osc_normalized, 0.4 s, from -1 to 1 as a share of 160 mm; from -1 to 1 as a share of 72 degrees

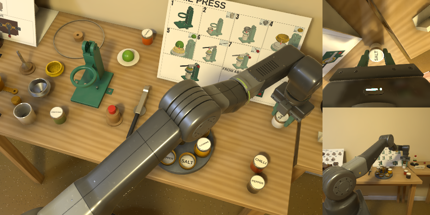R 786 218 37, -1 0 -100, 38 -92 0, 41. Base. Camera 296 -161 957, 12 48 -87, 97 -26 0

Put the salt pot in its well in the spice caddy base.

[-0.001, -0.003, 0.288, 0.000, 0.000, 0.000, 0.48, 0.000, 0.000, 0.000]
